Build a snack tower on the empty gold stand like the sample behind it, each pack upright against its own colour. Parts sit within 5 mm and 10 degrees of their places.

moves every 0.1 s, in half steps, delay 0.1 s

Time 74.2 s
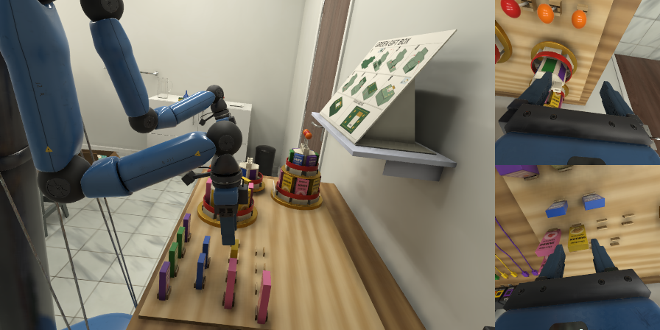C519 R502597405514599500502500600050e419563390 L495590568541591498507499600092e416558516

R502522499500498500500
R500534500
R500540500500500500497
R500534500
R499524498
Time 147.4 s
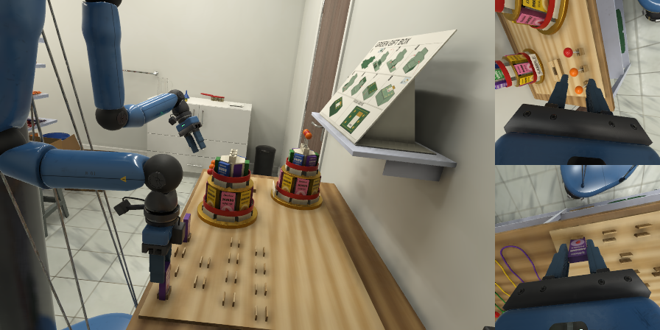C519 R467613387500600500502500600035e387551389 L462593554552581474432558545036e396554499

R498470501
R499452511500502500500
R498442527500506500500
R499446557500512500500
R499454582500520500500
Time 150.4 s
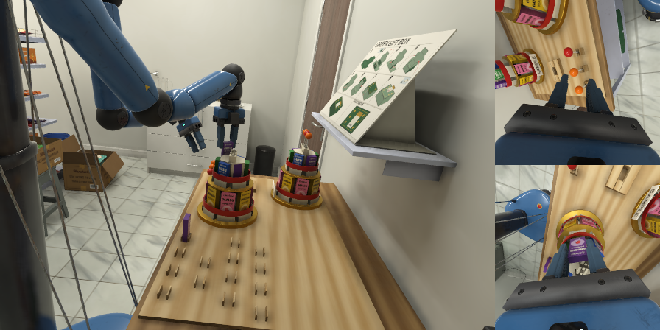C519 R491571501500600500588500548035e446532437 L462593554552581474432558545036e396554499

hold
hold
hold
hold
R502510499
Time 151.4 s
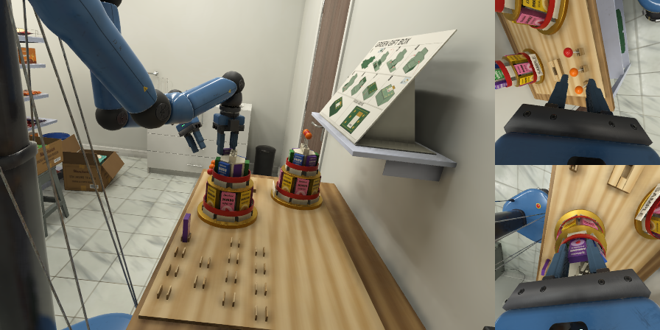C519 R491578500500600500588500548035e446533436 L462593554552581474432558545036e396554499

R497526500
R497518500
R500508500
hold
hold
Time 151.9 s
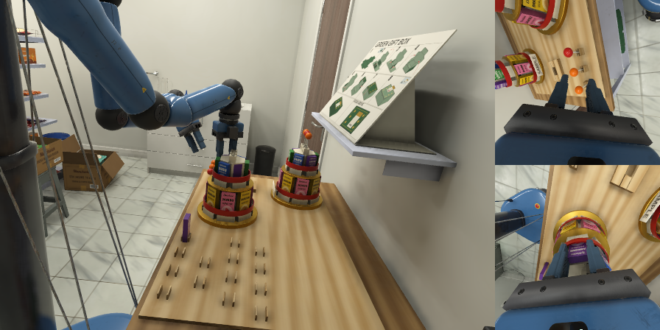C519 R491583500500600500588500548035e445534435 L462593554552581474432558545036e396554499

R500500500500500500508
hold
hold
hold
R500496500
R500486500
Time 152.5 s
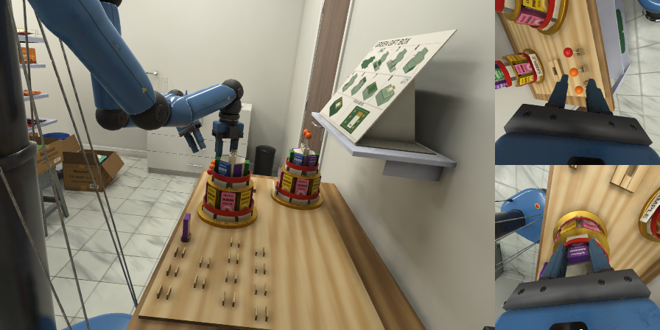C519 R491583500500600500588500548043e445534435 L462593554552581474432558545036e396554499

R500470500
R498448501500496497500
R496432501502494496500
R491440495505486491500
R487458487507478487500
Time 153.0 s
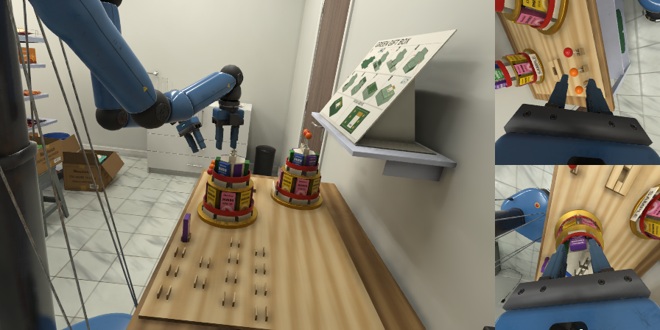C519 R490569500504600503585495553043e445534436 L462593554552581474432558545036e396554499

R486476476503472485500
R488492466499468486500
R486504457497466487500
R481510451497468487500
R478514446494468487500
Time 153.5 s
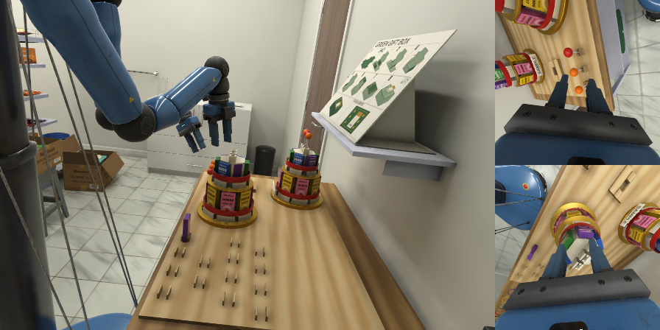C519 R486567490516598506564485575043e437543426 L462593554552581474432558545036e396554499

R478516441491468489500
R476522435490468490500
R475530430488468492500
R473538427487468493500
R473546427486468496500
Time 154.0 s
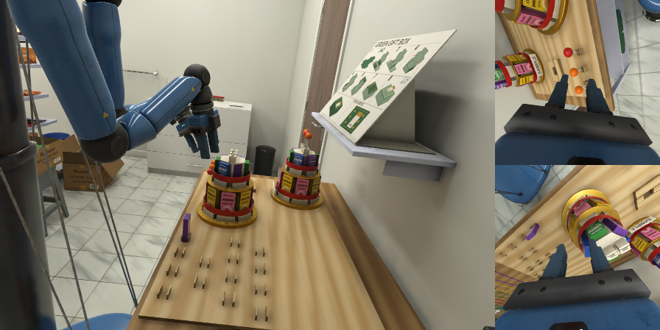C519 R480573474523597504539487591043e428549413 L462593554552581474432558545036e396554499

R473554427485468497500
R474562426485468497500
R475568428488470497500
R476570432492476499500
R477568436496482498500
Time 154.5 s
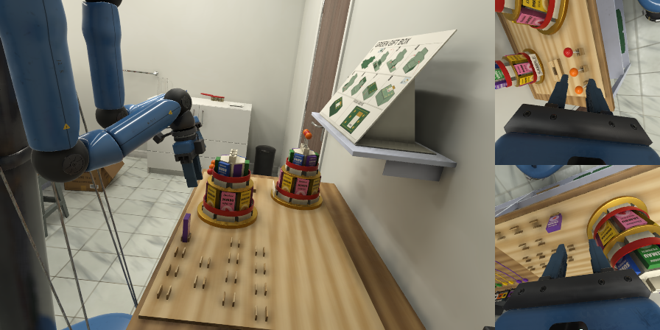C519 R472590454526597499510498599043e415554393 L462593554552581474432558545036e396554499

R478562441498488497500
R483546457
R492528473
R496512488500500500500
R498504497
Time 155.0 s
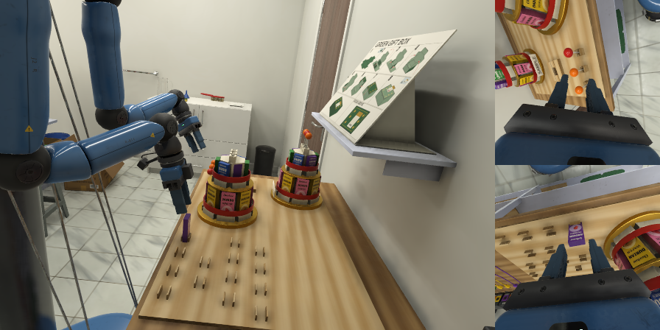C519 R468603442527596499503500600043e405553378 L462593554552581474432558545036e396554499

hold
hold
hold
R500510500
R498522501500498500500
R498534501
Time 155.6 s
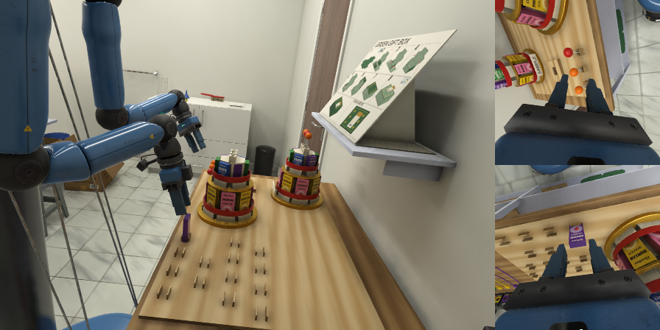C519 R468604442527596499502500600043e405553378 L462593554552581474432558545036e396554499

R500542500500500500497
R500538500
R499526498
R500512500
hold
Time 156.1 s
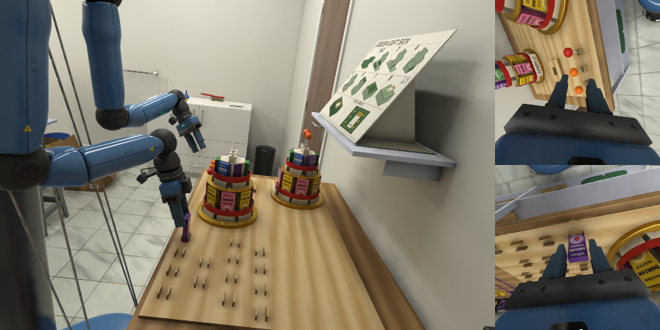C519 R468613442527596499502500600043e405553378 L462593554552581474432558545036e396554499

R500500500500500500497
hold
R500500500500500500497
hold
R500498500500500500497
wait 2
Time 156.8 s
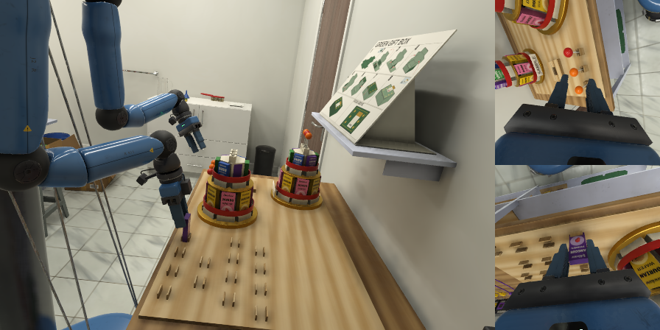C519 R468613442527596499502500600035e405553378 L462593554552581474432558545036e396554499

hold
R500484500
R501468502500498500497
R508450504500490500500
R517438509500480500500
R523446513500472500500
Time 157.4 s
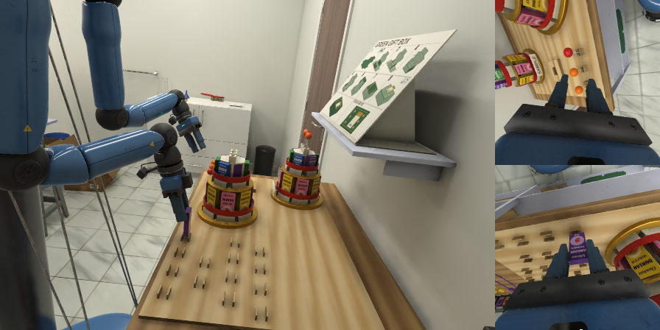C519 R469607443527596500499500600035e405553378 L462593554552581474432558545036e396554499

R526460513500466500500
R526470513500462500500
R524472511499462498500
R523472513499464498500
R523474513500464500500
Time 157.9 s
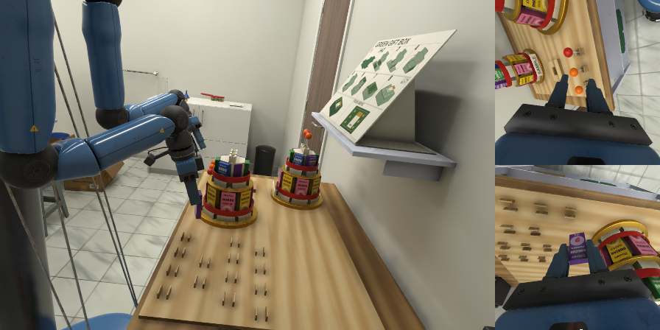C519 R476595446526596510464500593035e408554384 L462593554552581474432558545036e396554499

R526476513500462500500
R526476513500462500500
R524476514500464500500
R526476513500464500500
R526476513500464500500
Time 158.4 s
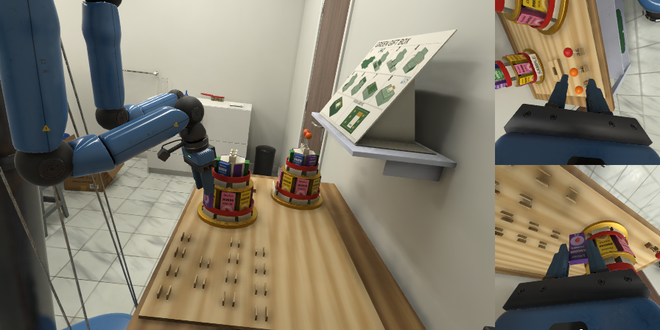C519 R483588450520596518433500575035e414554390 L462593554552581474432558545036e396554499

R526476513500462500500
R524478514499462498500
R524478514499464498500
R524476514500464500500
R523478513500462500500
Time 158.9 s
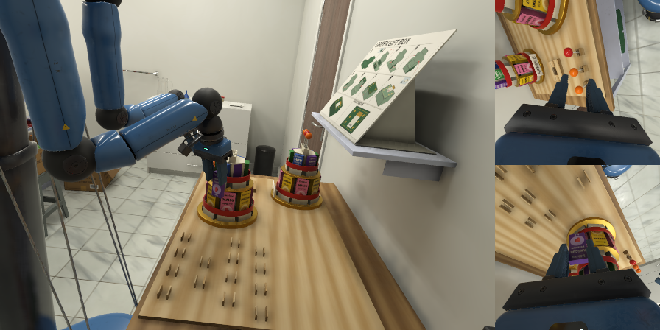C519 R489583453514596523413501550035e421554395 L462593554552581474432558545036e396554499

R523478513500462500500
R523480513500464500500
R523480513500464500500
R521480514502464499500
R522480515500464497500
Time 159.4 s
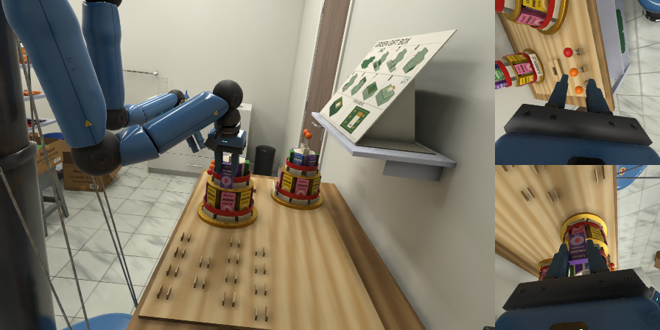C519 R496576457504596527401500512035e433551402 L462593554552581474432558545036e396554499

R521482517500464497500
R518484516502464496500
R518486516502462496500
R518486519500462497500
R517488525502464499500
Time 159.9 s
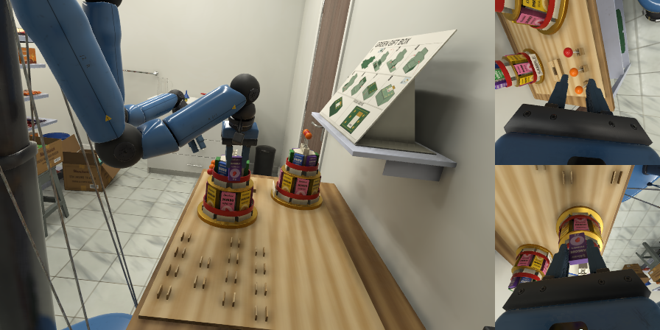C519 R502572462497596528403504477035e443547407 L462593554552581474432558545036e396554499

R514494540498466501500
R513500551497470502500
R507502548497482502500
R503504536497492502500
R499502518
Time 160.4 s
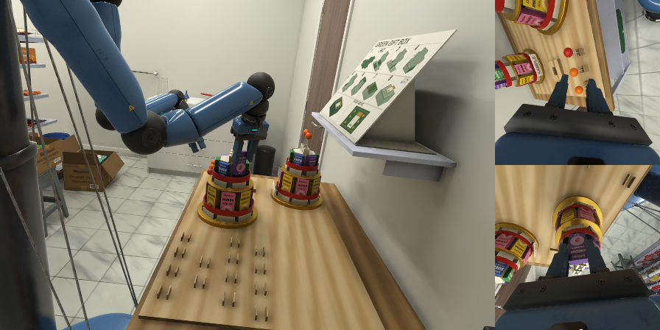C519 R505571473488596525412501453035e451541416 L462593554552581474432558545036e396554499

hold
hold
hold
hold
hold
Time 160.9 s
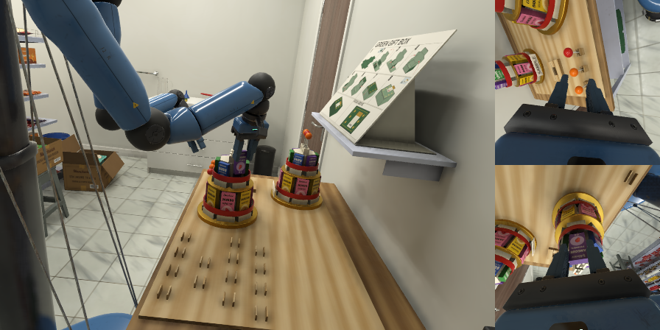C519 R505572474488596524412501452035e451541416 L462593554552581474432558545036e396554499

hold
hold
R498510501498500501500
R498520501
R498528501
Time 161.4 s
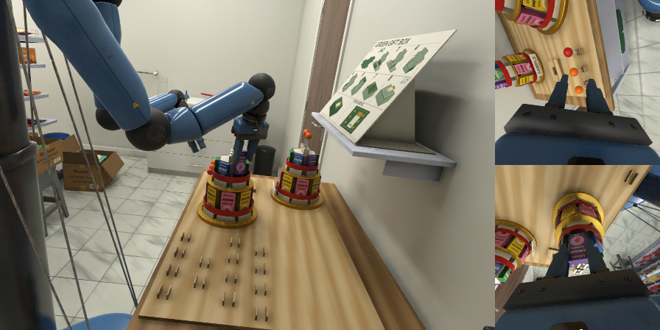C519 R505573475487596523412500452035e451541416 L462593554552581474432558545036e396554499

R498530501
R500532500
R499530498
R499524498
R500516500
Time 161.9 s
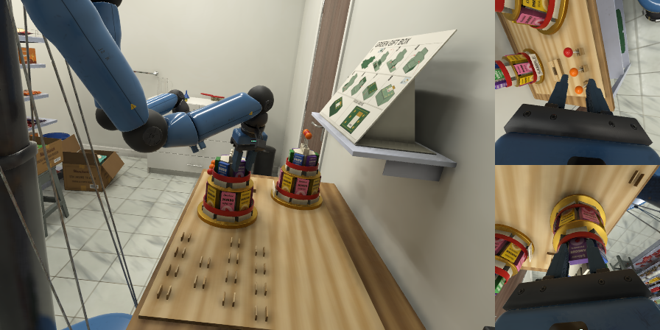C519 R505581475487596523412500452035e449542415 L462593554552581474432558545036e396554499

R500508500
hold
R500500500
hold
R500500500500500500508
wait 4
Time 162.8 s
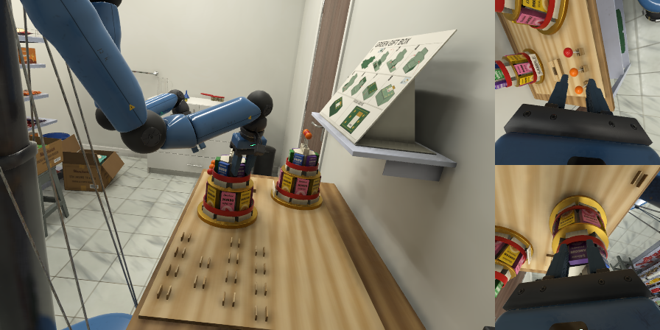C519 R505583475487596523412500452038e449542415 L462593554552581474432558545036e396554499

hold
R500496500 L500500500
R500486500 L507506497501498502500
R500472500500500500540 L516512495504492505500
R500456497500500500540 L522518493505484509500
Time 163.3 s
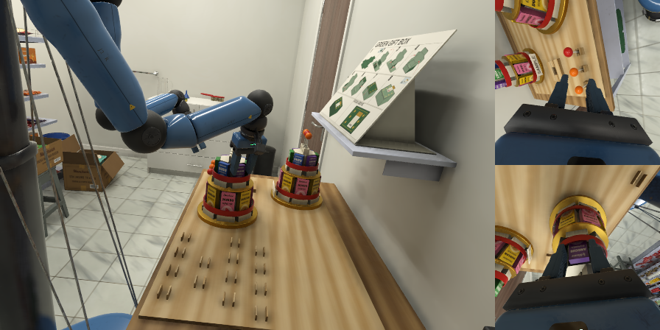C519 R505582475487596523412500452043e449542415 L462594554552582474431558545036e396554499

R503446495500498500537 L528522493506476513500
R515454483 L529524492505472516500
R527472470502500499500 L528522493506474513500
R545492454 L523518494505482509500
R558510438498500501500 L518514493502488506500
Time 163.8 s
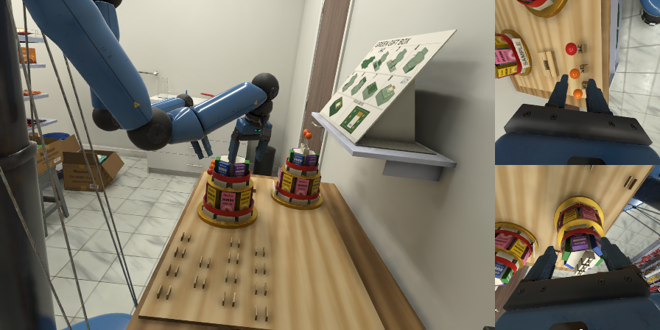C519 R508571471488596524412501452091e453540415 L470600552545588489417547531036e394554496

R561518436 L510506497
R558520441
R543514458 L500500500
R526508474
R511504488
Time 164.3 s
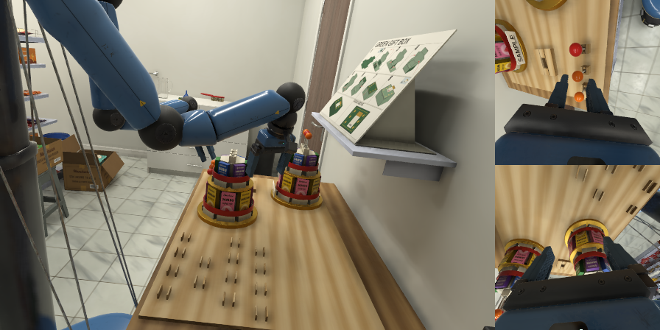C519 R524575455487596524412500452093e461537410 L472602551544590492414544527036e395554496

hold
hold
hold
L506508501
L510520500
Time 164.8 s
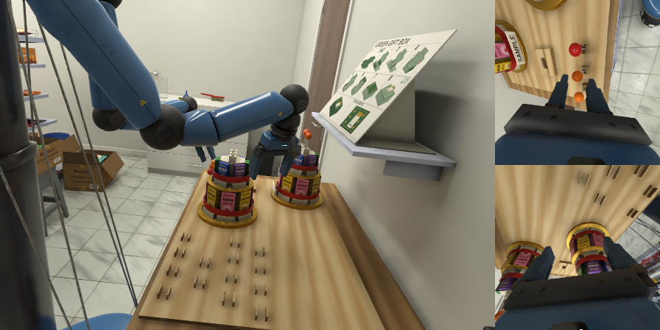C519 R524576455487596523412500452093e461537410 L472602551544590492414544527036e395554496

L514530499
L519536498501500502497
L516532498
L510524497
hold
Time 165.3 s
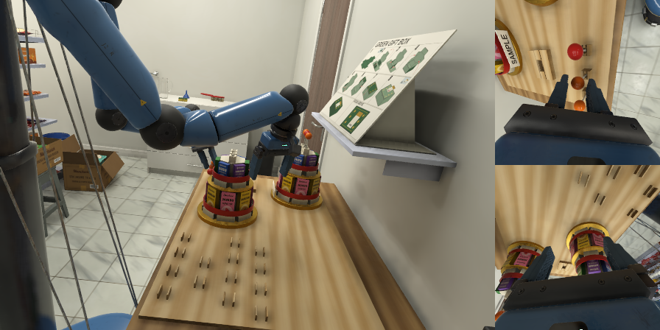C519 R524576455487596523412500452093e461537410 L476610551543590492414543527036e396554498

hold
L500500500500500500497
L500500500
L500500500500500500497
hold
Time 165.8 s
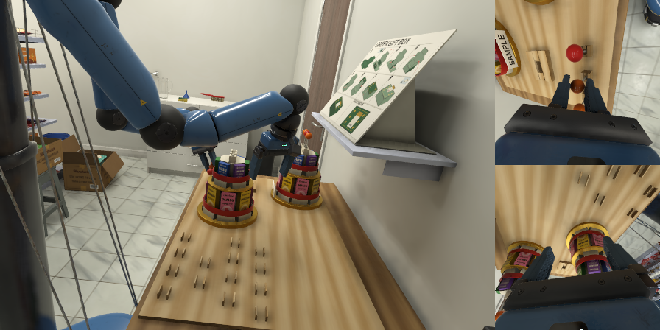C519 R524576455487596523412500452093e461537410 L477611551543590492414543527027e397554498

L500500500500500500497
hold
L500498500500500500497
hold
L500498500500500500497
hold
L498486501
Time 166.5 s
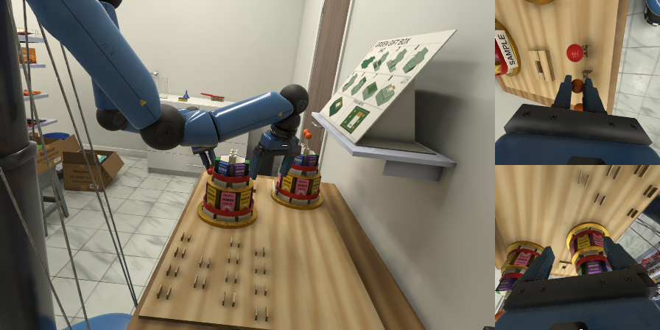C519 R524576455487596523412500452093e461537410 L477611551543590492414543527024e397554498

L499470498
L500452497
L503438490
L510426474499498498500
L518420455499494498500
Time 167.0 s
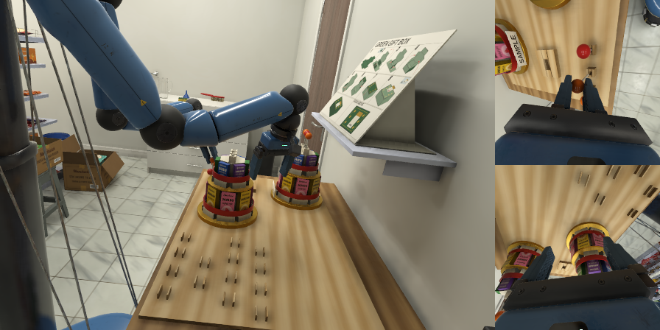C519 R524576455487596523412500452093e461537410 L477601550543590492414543527024e396554498

L521422440498492501500
L520426433497492500500
L518432427499492498500
L517436422497492500500
L516438421497492500500
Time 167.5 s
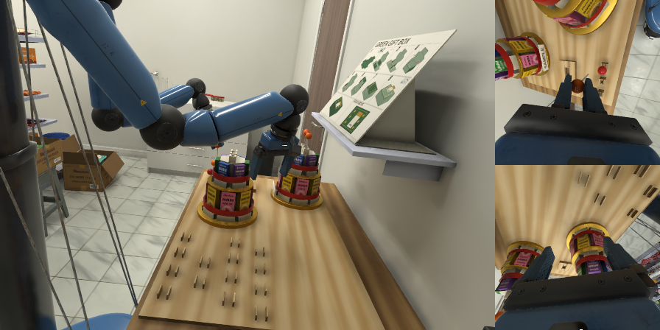C519 R524576455487596523412500452093e461537410 L483579531544590495412544520024e394554495

L516440421497492500500
L515442419497492500500
L516442418497492500500
L518442417497492500500
L519444415497490500500
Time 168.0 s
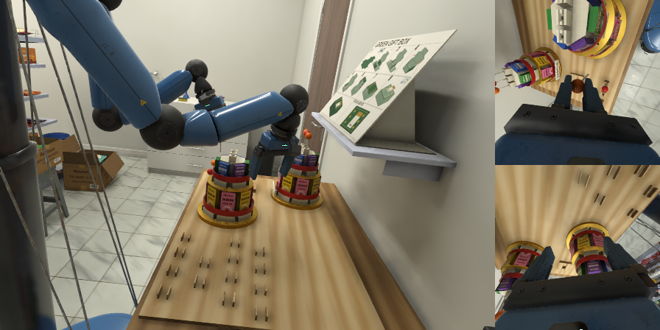C519 R524576455487596523412500452093e461537410 L486564511544590497411544513024e396554495

L522450416497490500500
L529458415497490500500
L535478418499492498500
L538498426499496498500
L532508447
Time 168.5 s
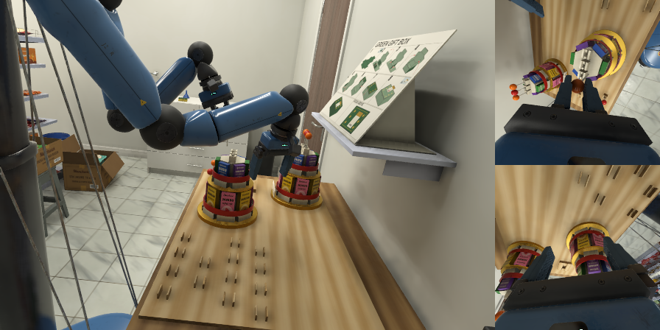C519 R524576455487596523412500452093e461537410 L493552488545589500411545504024e408553493

L519510467
L507506487
hold
hold
L500500500
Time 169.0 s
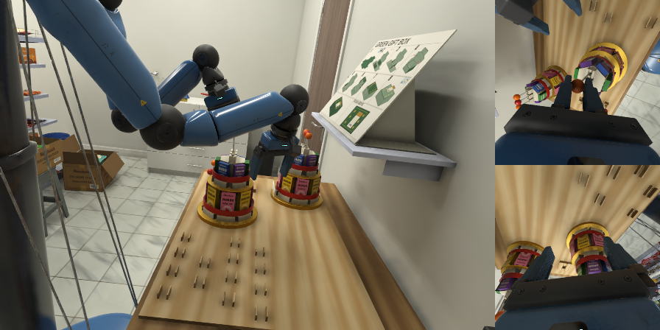C519 R524576455487596523412500452093e461537410 L498554480545589500411545503024e411552491

hold
hold
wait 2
L498510501500498500500
L498520501
L500526500
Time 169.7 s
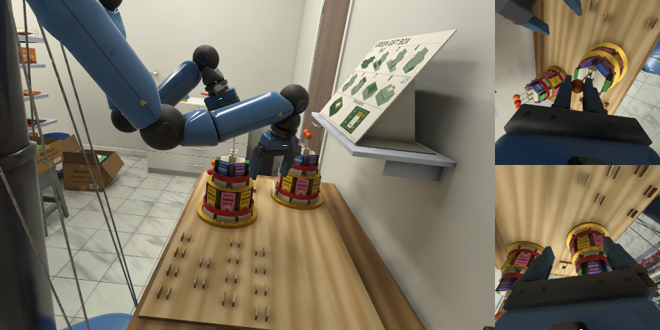C519 R524576455487596523412500452093e461537410 L498556480545589500411545502024e410553491

L500526500
L500524500
L500518500
L500510500
hold
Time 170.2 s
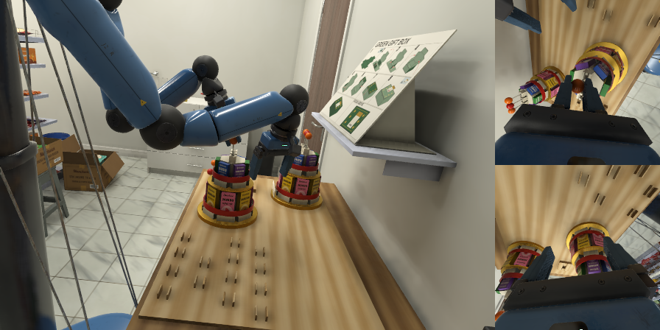C519 R524576455487596523412500452093e461537410 L498562480545589500411545502024e406553492

hold
L500502500500500500514
hold
hold
hold
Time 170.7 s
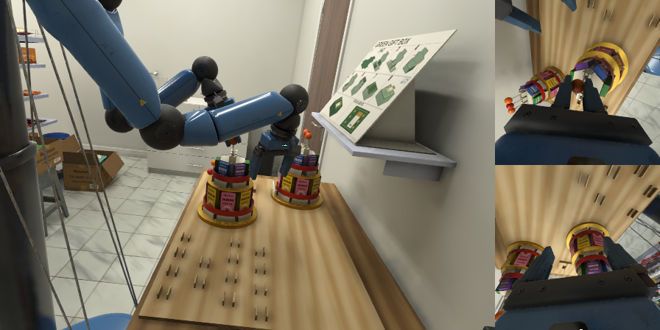C519 R524576455487596523412500452093e461537410 L498562480545589500411545502038e406553492

hold
hold
L494492499
L489480499
L483466501500500500497
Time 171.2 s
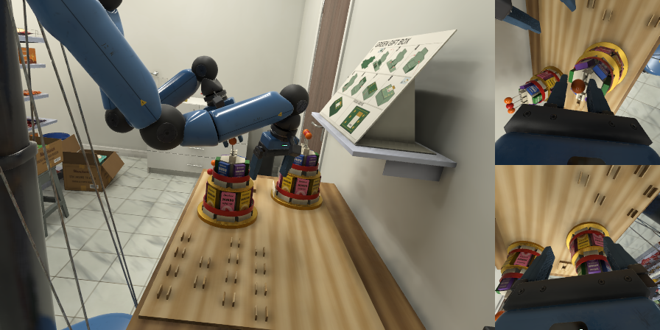C519 R524576455487596523412500452093e461537410 L497560480545589500411545502038e406553492

L474456506
L465464517500502500500
L460486537501504502500
L458514559501506502500
L456536573501508502500
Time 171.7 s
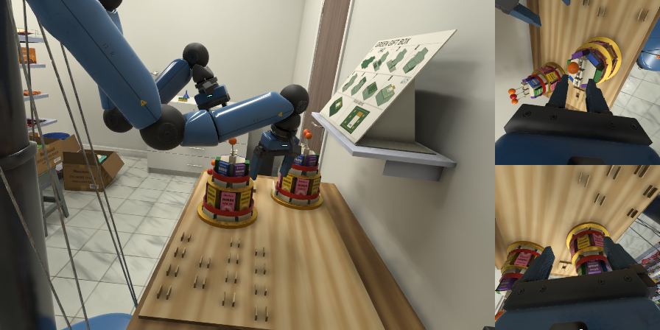C519 R525576454487596523412500452093e461537410 L489554486545589499411545504035e404554493

L461552580503510500500
L468560579503512500500
L473568575503512500500
L476572573503512500500
L479572573503512500500
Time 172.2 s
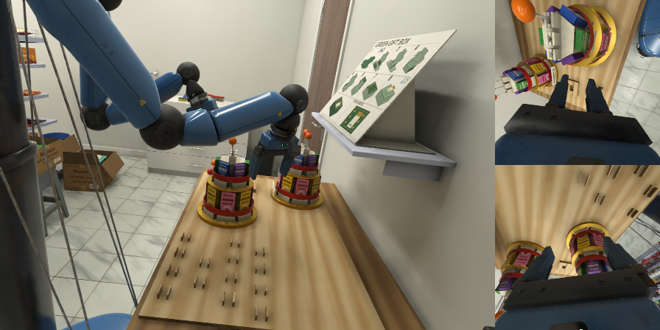C519 R524576455487596523412500452093e461537410 L479572509544590495412544516035e384554492

L481572572503512500500
L481574572503512500500
L479574573503510500500
L481572572503508500500
L484568567503506500500
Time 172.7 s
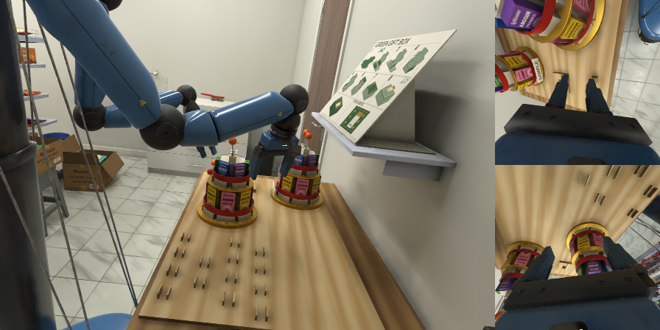C519 R524576455487596523412500452093e461537410 L474592529544590492414544525035e385554488

L487558554
L490540536
L494520518
L498506507
hold
